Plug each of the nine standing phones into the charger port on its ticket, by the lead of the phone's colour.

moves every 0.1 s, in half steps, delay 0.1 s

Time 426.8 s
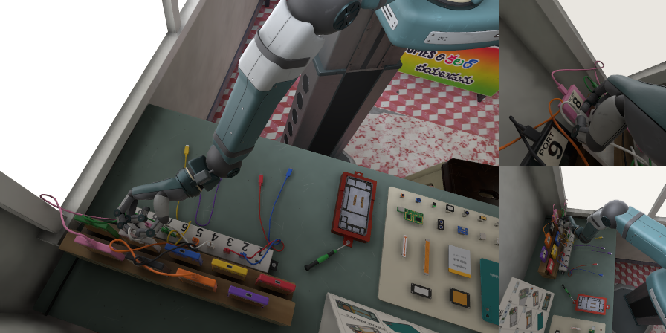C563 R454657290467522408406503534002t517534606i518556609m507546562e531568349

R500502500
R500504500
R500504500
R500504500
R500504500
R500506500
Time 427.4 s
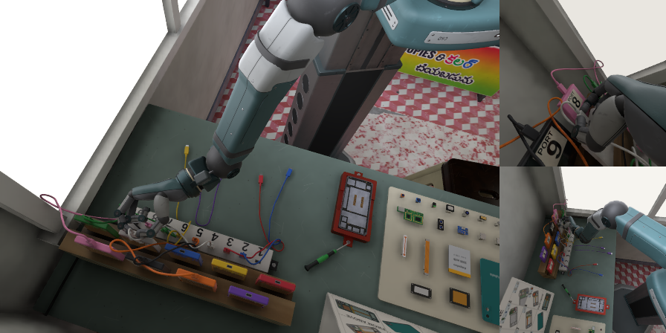C563 R454658290467522408406503534002t517534607i518556609m507546562e531569349

Rt502512494
hold
hold
hold
hold
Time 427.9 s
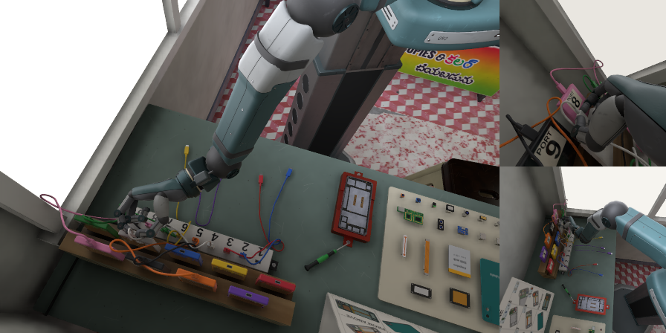C563 R454658290467522408406503534002t517534607i519556609m507546562e531570349

hold
hold
R501502498
hold
hold
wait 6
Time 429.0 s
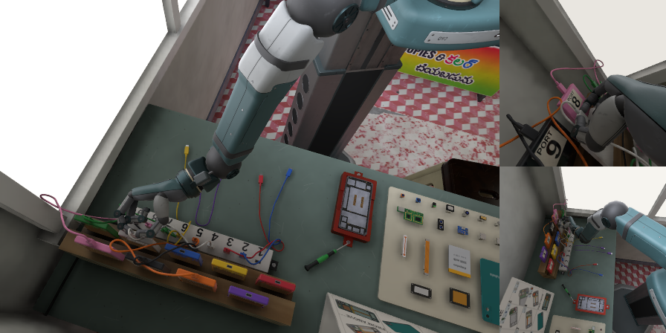C563 R454658290467522408406503534002t517534607i519556609m507546562e531570349

hold
Rt502515492i503486491
Rt503520488i504481486m500499501
Rt503521487i505480486
hold
R501506498
R501508498
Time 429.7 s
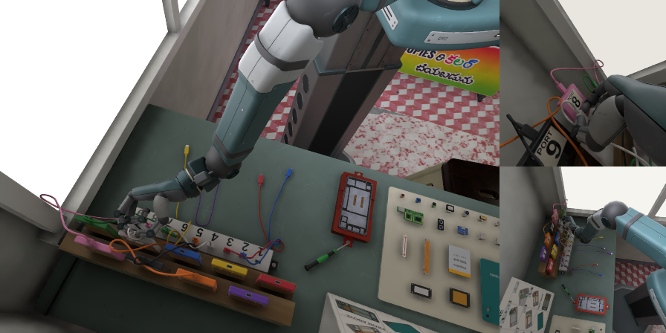C563 R454659290467522408406503534001t518534606i518556609m507545563e531570349

R503510499
R503512499
R503512499
R503512499
R503514499
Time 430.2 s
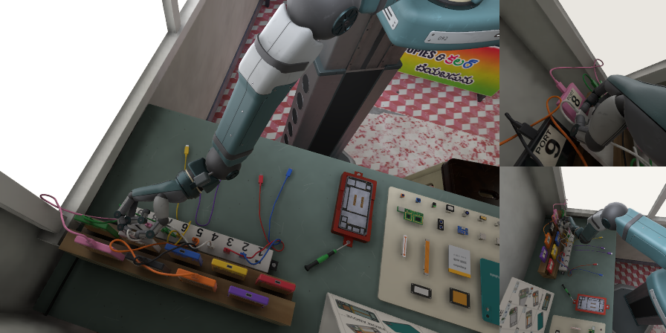C563 R454659290467522408406503534001t519534606i518557609m507545563e531571349

hold
R503512499
R503508499500500500500
hold
hold
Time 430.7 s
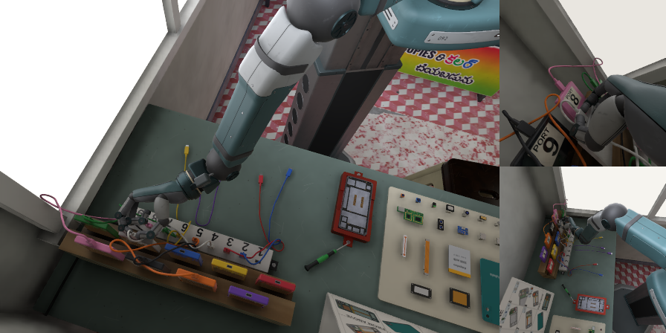C563 R454660290467522408406502534001t519535606i518557609m507545563e531572349

R503504499i505480485
R503500499t500516491i503485489m500500502
Rt499505498i501497496m500500506
Rt499497501i499505498m499501508
Rt499495502i499507499m499500506
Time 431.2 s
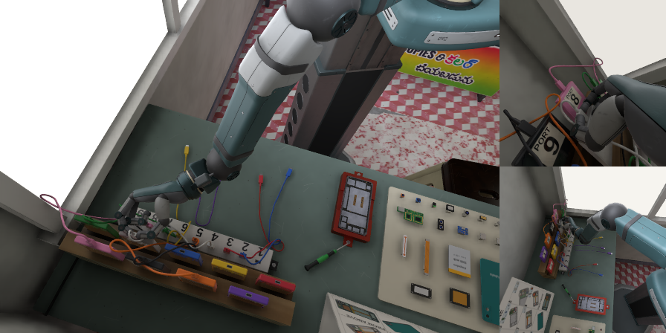C563 R454660289468522408406503534003t518534606i518560608m506545570e531571349

Rt499494502i499506500m500500502
Rt499497500i499504500m500500502
Rt499499499i499500500m500500502
Rt500500498i500499500
hold
R503498511m500499501
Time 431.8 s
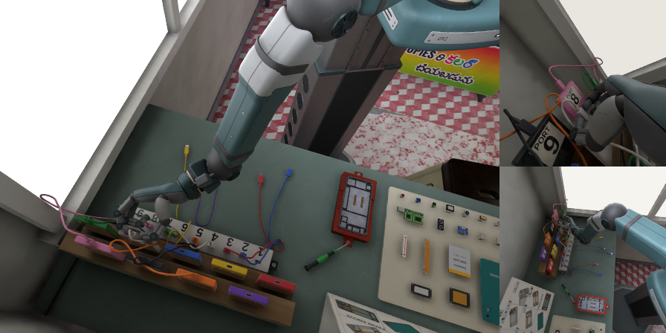C563 R454660289468522408406503534009t518530606i518564608m506544573e531572349

R511494534501504498500
R519490559505506499500t500500501m500499501
R526492579514506496500m500500501
R533498588521506491500
R540504587527506490500
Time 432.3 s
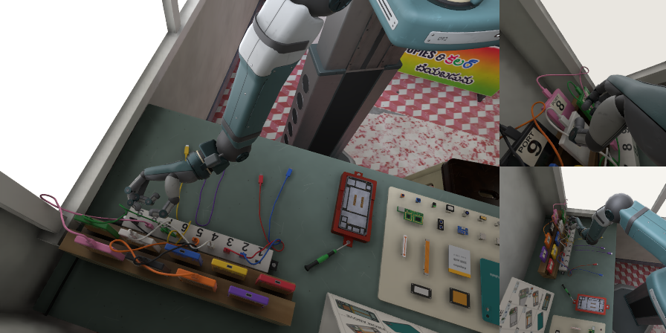C563 R460659306464532412408503539008t518530607i518564608m506543574e528560354

R546508584526504492500t500499500i500501500
R555512577525502493500
R562516572525500493500
R569520569524498495500
R571520566523498497500
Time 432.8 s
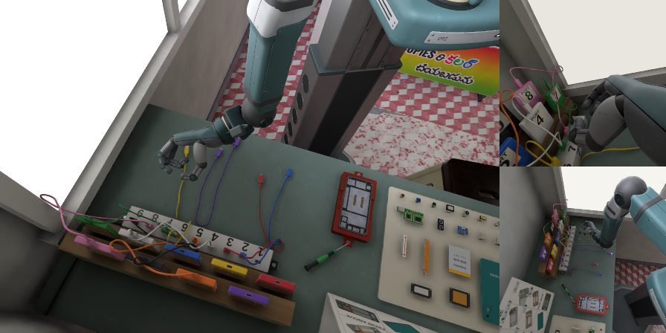C563 R475663327465553423409499540010t518529607i518564608m506544574e526551361

R572520564520498498500
R572522564520498498500
R573522562521498496500
R572522559521498496500
R572522559518498497500
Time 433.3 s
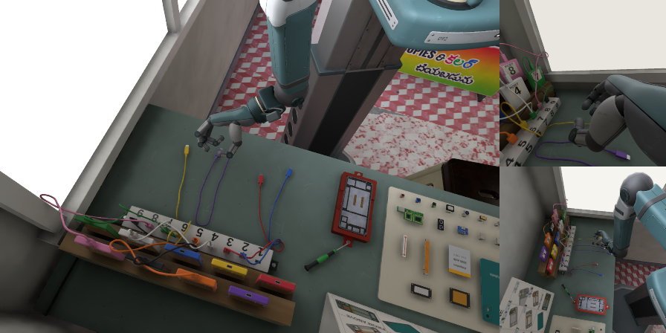C563 R494669345468568433408494538010t518529607i518564608m506544574e524551366

R574522560518498497500
R574522560518498497500
R574522560518500497500
R575524559516500496500
R575524559517500494500
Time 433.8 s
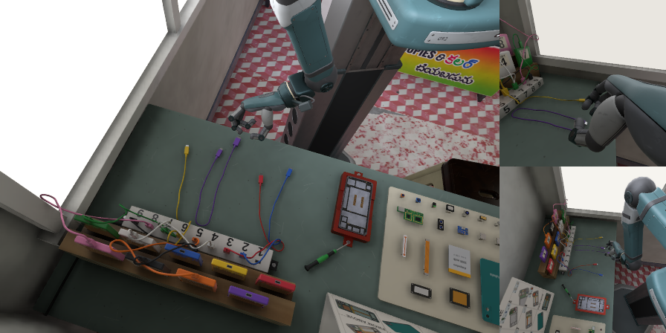C563 R515676362471579445407491536010t518529607i518565608m506544574e520559373

R572522559517502494500
R572522559517504494500
R575522559516504493500
R569522553515506495500
R553518544512506495500
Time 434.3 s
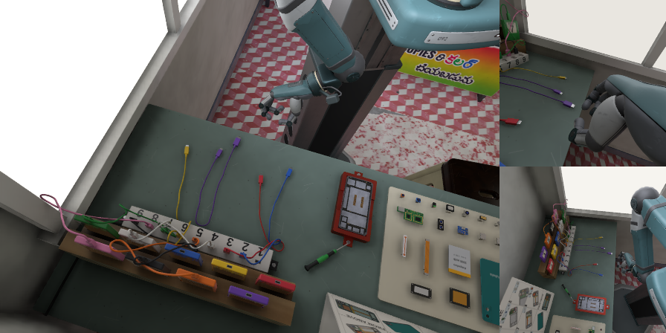C563 R534682378475588459408491538010t518529607i518565608m506544574e518573384

R536512530507504495500
R517504514504502498500
hold
R500500500
hold
B503500500
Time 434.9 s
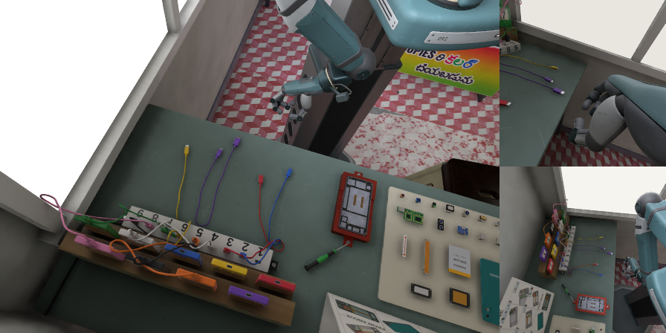C563 R539684382476589463408491539010t518529607i518565608m506544574e518577388

B513500500
B529500500
B543500500
B551500500
B552500500
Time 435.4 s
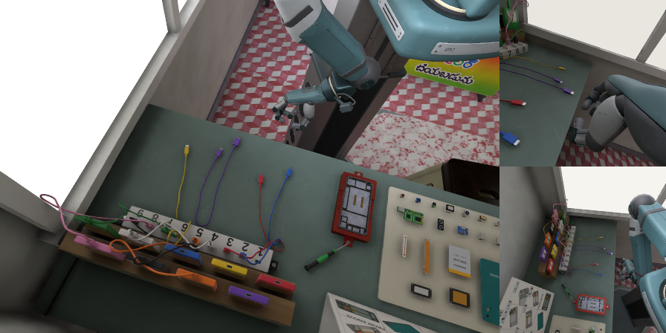C563 R541684368476589463408491539010t518529607i518565608m506544574e521576372

B545500500
B533500500
B516500500
hold
hold
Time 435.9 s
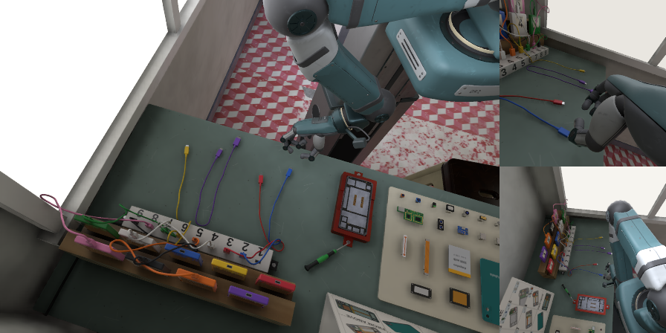C563 R544684351475590463408491539010t518529607i518565608m506544574e523576358

hold
hold
hold
hold
R507524508500504500500
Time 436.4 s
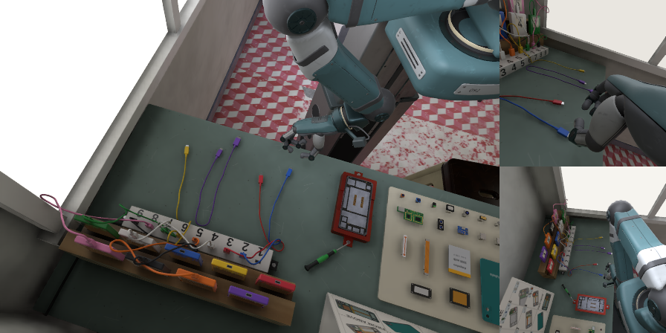C563 R544684351476589463408491539010t518529607i518565608m506544574e523576358

R514548515500506500500
R517558519500508500500
R515552518500508500500
R509532512
R504510505
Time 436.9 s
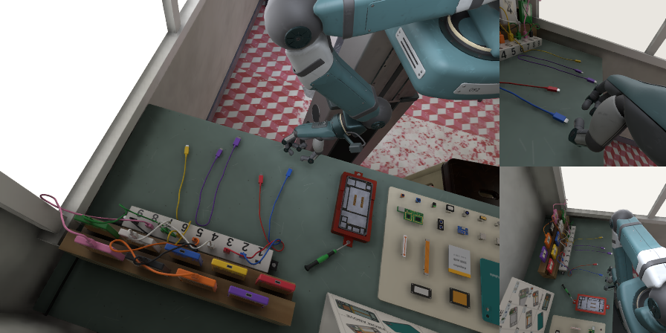C563 R548696355473589464411491545010t518529607i518565608m506544574e526590363

hold
hold
R493502492500496500500
R489504480500492500500
R484504472500488500500
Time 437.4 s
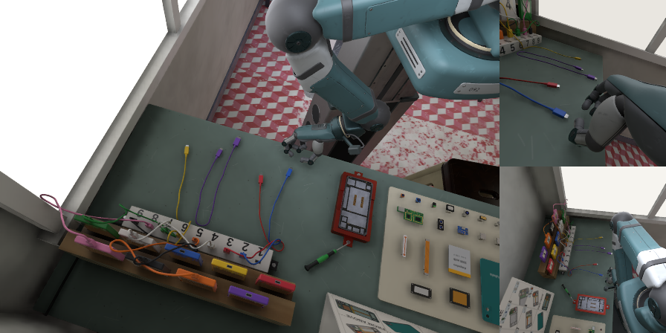C563 R546696353475589463409491541010t518529607i518565608m506544574e526589360

R482506467500486500500
R481508464500486500500
R482510467500486500500
R488514477
R494516490500496500500
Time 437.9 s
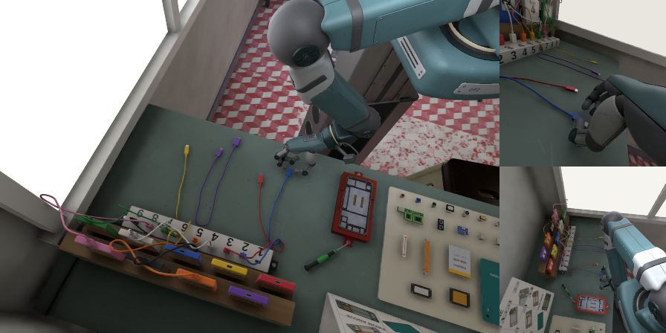C563 R542700345479589461405491531010t518529607i518565608m506544574e526587351

R498516496
R498514499
R502510501
R502508501
hold
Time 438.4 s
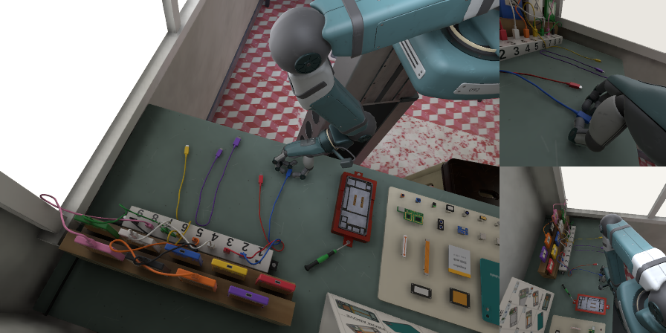C563 R542702345479589460405491531009t519530606i518565608m506544574e527589351

hold
Rt499504501i501495500
hold
R498504499500500500500i500495500
Ri500495500
Rt499501501i500495500
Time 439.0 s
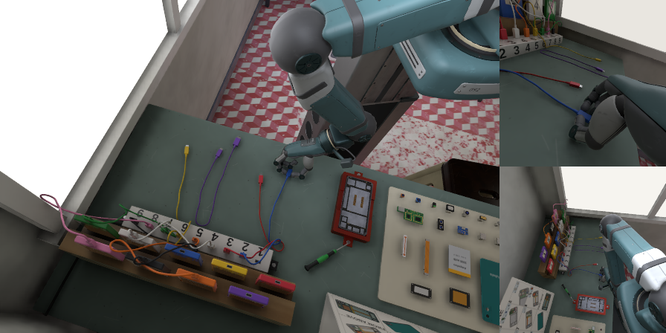C563 R542702345479589460405492531002t519534606i518559608m506544574e527589350

Rt499497500i500499499
Rt499498500i500499498m500500497
Rt499500500i500497498
Rm500500497
Rt499501501i500498500m500500497
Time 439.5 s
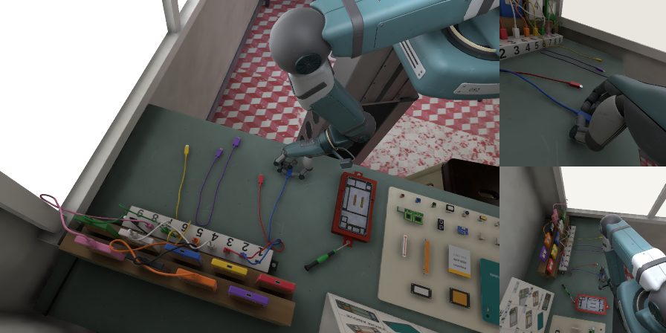C563 R542702345479589460405492531002t519534605i518557607m506544572e527589350

Rm500500497
hold
hold
R507502508500504500500t500504499i501495498
R513502517500506500500t500507497i502492495m500500499
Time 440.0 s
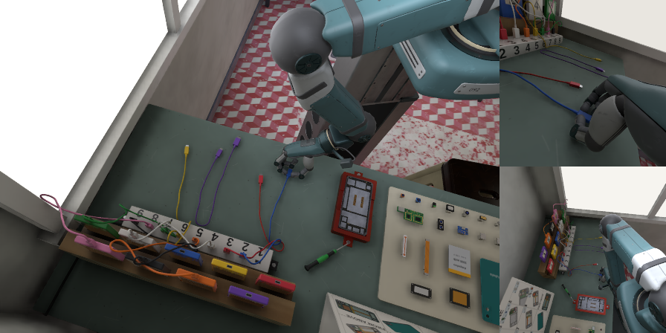C563 R543702346479589460405492532001t519534605i518557608m506544569e527590351

R517502519500506500500t500510495i502489494m500500497
R515502518502504501500
R511504513511494497500t500511495m500500497
R504504505522482494500m500501497
R502504501526476494500i502488493
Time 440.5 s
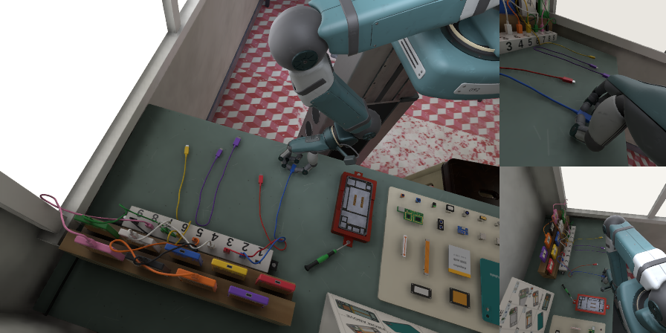C563 R545702349482593467404491528001t520535605i518557608m506544565e527590354

R500504500526474494500
R500504500525472496500
R500504500526472499500
R501504498526470499500
R501504498525470500500
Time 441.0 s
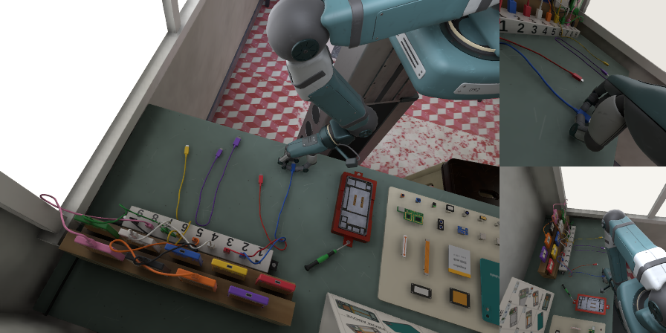C563 R546702350490598484401490504001t520535605i518557608m506545563e525584352

R500504500524470502500
R500504500524470502500
R500504500523470504500
R501504498522470506500
R501504498524470507500
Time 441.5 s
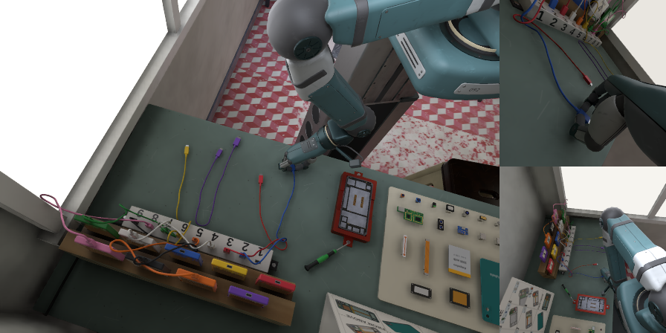C563 R545702351489599503404490475001t520535605i518557608m506545563e525582350

R500504500523470508500
R500504500523470508500
R500504500524470511500
R502506501523472513500
R502506501522472515500
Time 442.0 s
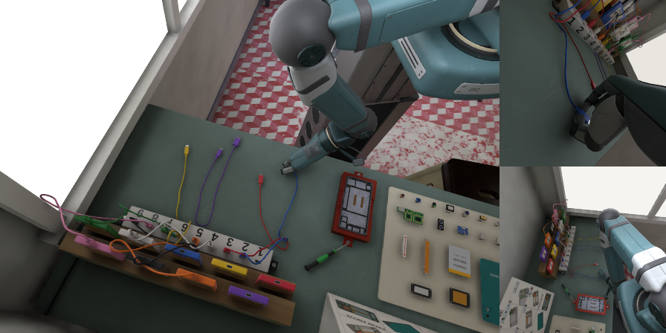C563 R545702351477595520415490449001t520535605i518557608m506545563e526584347

R500506500522472515500
R500506500523472516500
R500506500521474519500
R503506499520474521500
R500506500522476522500
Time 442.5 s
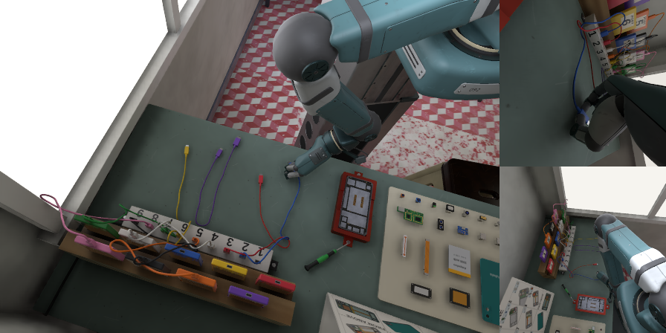C563 R544701351458586530431491428001t519535605i518558608m506545563e529590344

R500506500520478521500
R500506500513486514500
hold
hold
R498480492499498495500
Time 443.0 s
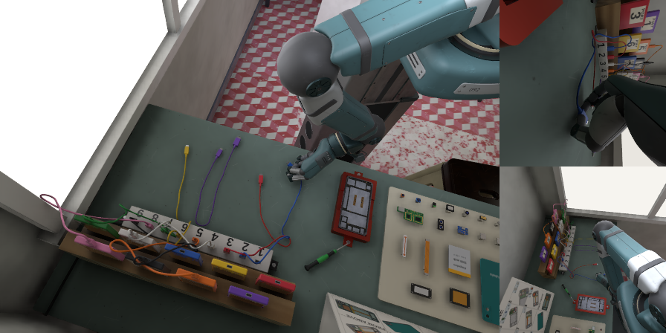C563 R544701351445577533442493419001t518535605i518558608m506545563e530594343

R497456482497498489500
R497448473487504486500t500509496i502489494m500500499
R501454470479512481500t500505498i501493496
R503464470475516479500t500504498i501494497
R505472471472518480500
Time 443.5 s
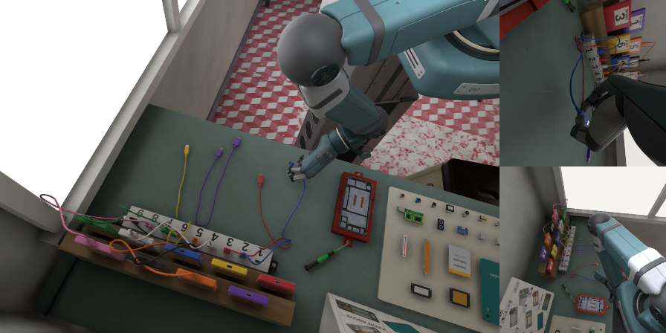C563 R544691345457586526437492423001t518534606i518557608m506545563e528577336

R505476471474520481500
R504476472474520481500t500505498
R501478473475522483500
R499480474475522483500
R496480475474522485500
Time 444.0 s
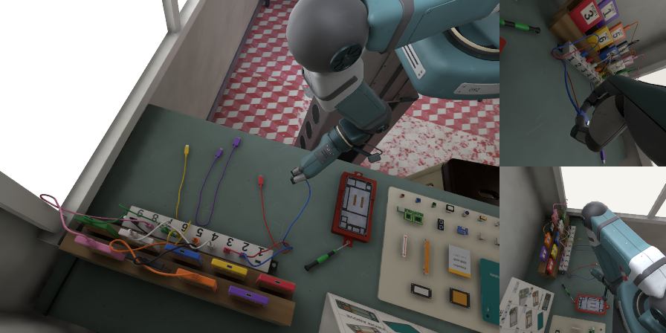C563 R546685337476597510422487439002t518534606i518557608m506545562e530565330

R492478477475524488500
R489478480475524488500
R488480481474524490500
R485480482473526491500
R482480483473526494500
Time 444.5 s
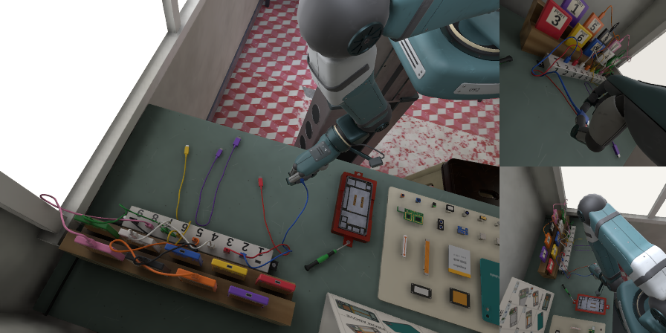C563 R544679330487599490409484462002t518534606i518557608m506545562e531558329

R480482486472524496500
R480482486472524496500
R477480487471524498500
R475480488471524498500
R474482490471524498500
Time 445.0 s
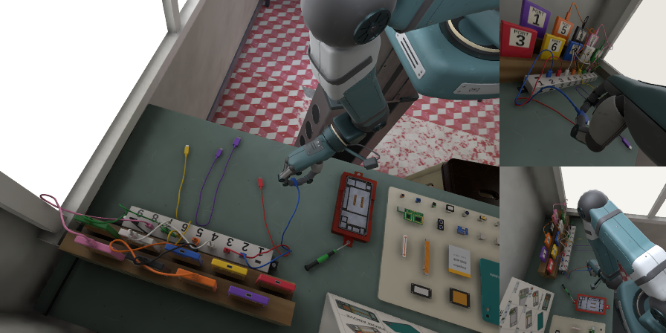C563 R538674326486594468402482489002t518534606i518557608m506545562e531555330

R474482490470524499500
R472482489470522499500
R472484489470522499500
R474482490468522500500
R474482490468520500500t501506498
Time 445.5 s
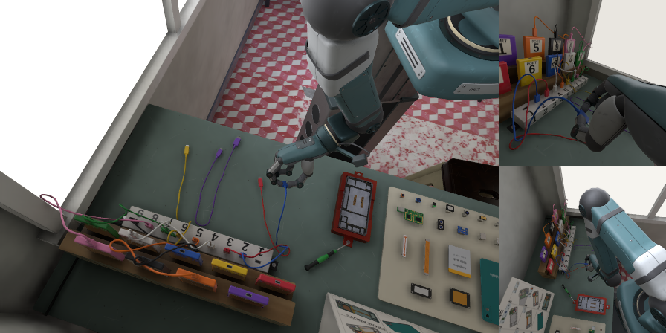C563 R530669322479582447402484515002t518534606i518557608m506545562e530555331

R472484489469520498500t501505498
R474484490469518498500
R477486492475514500500
R483490493481510501500
hold
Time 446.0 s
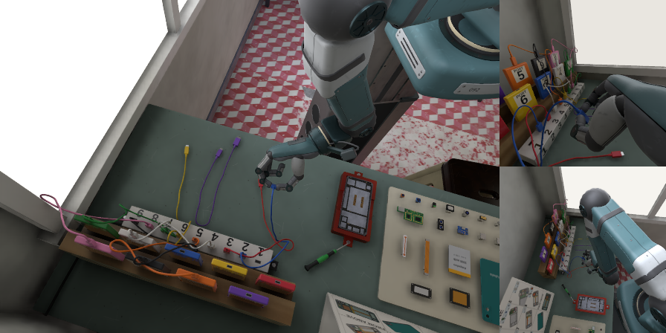C563 R523664318470566431406492533002t518534606i518557608m506545562e530555331

R498498499
R500500500500500500500
hold
hold
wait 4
R482496508493508501500t501506497
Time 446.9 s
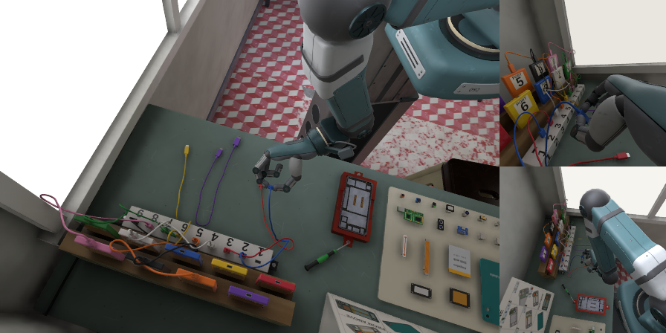C563 R523663318469564430406493535002t518534606i518557608m506545562e530555331

R462492515485514503500t501507497i501493497
R442490520480520507500t501508496
R433488521475522507500
R425486515473520507500i501493496
R421484501472516509500
